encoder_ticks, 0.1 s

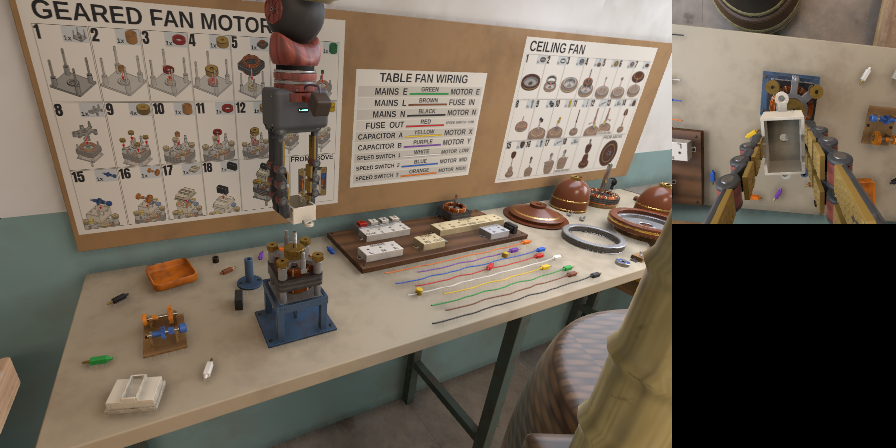R joints -48 13 30 88 0 48 15, 415 433 239, 1 0 -100, -55 84 0, 41. Torso joints 273. Camera -174 368 459, 91 -1 -41, 1 -100 4
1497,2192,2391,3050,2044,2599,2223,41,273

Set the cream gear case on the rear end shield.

1481,2180,2399,3069,2048,2590,2329,29,273
